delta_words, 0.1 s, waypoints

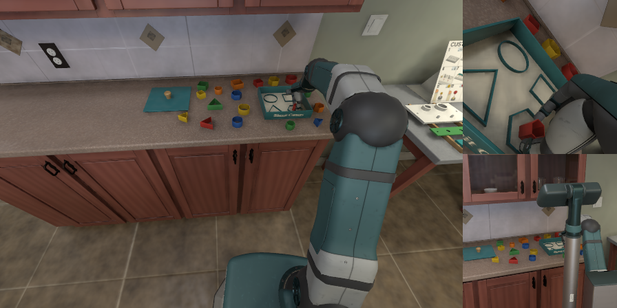R 283 483 689, 16 99 1, -5 0 100, 17, tips 15 24 125, 15 68 126, 6 44 72. Base. Head 6 50. Camera 1426, 0 76 65, 100 0 0

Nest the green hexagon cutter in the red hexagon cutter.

R right 0 ccw 1 open 1t500500500i500500500m500500503
